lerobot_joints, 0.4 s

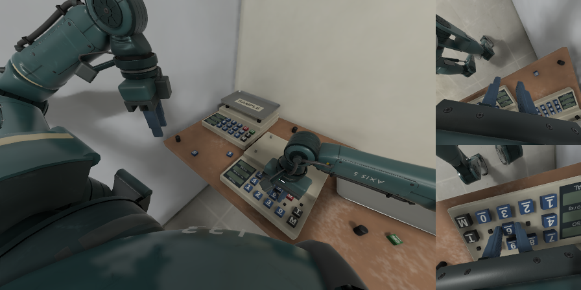R joints 84 14 -96 101 -97 84 -81, 384 13 59, 0 1 -100, 19 98 0, 26. L joints 102 84 -66 134 119 -114 3, 259 319 280, -1 -1 -100, 80 60 -2, 32. Torso joints 382. Base. Camera 98 45 494, 60 39 -70, 55 -84 0
{"right_j1.pos": 83.6, "right_j2.pos": 14.0, "right_j3.pos": -95.9, "right_j4.pos": 101.1, "right_j5.pos": -97.3, "right_j6.pos": 83.7, "right_j7.pos": -81.2, "right_grip.pos": 23, "left_j1.pos": 102.2, "left_j2.pos": 84.3, "left_j3.pos": -65.9, "left_j4.pos": 134.0, "left_j5.pos": 118.8, "left_j6.pos": -114.1, "left_j7.pos": 3.4, "left_grip.pos": 29, "t1.pos": 382.5, "forward.pos": 0.0, "left.pos": 0.0, "turn_left.pos": 0.0}

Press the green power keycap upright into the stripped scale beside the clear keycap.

{"right_j1.pos": 85.8, "right_j2.pos": 17.5, "right_j3.pos": -94.0, "right_j4.pos": 103.7, "right_j5.pos": -94.9, "right_j6.pos": 85.5, "right_j7.pos": -80.8, "right_grip.pos": 29, "left_j1.pos": 102.2, "left_j2.pos": 84.2, "left_j3.pos": -65.9, "left_j4.pos": 134.0, "left_j5.pos": 118.8, "left_j6.pos": -114.1, "left_j7.pos": 3.5, "left_grip.pos": 29, "t1.pos": 382.5, "forward.pos": 0.0, "left.pos": 0.0, "turn_left.pos": 0.0}
